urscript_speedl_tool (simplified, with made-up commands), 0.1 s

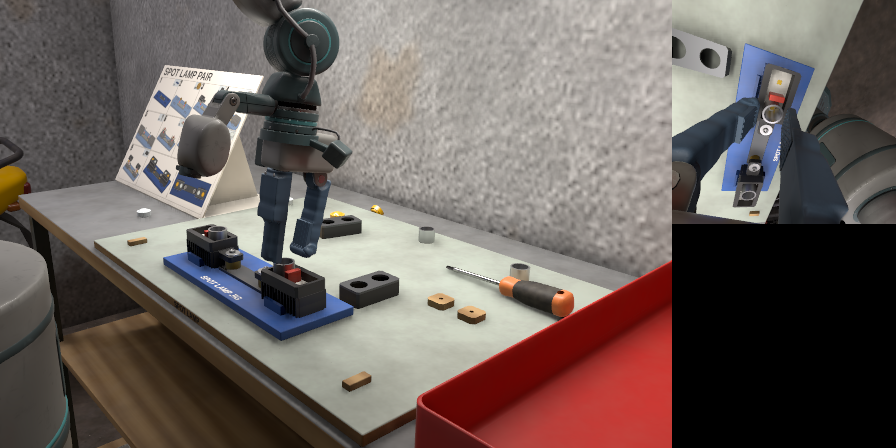R -73 266 730, -13 98 -13, -75 -18 -63, 32. Base. Camera 362, 0 30 95, 100 0 0

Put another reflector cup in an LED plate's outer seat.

speedl(in_tool([-0.028, -0.130, -0.099, 0.00, 0.00, 0.00]), a=5)
rq_move(166)
set_base([0.000, 0.000, 0.00])
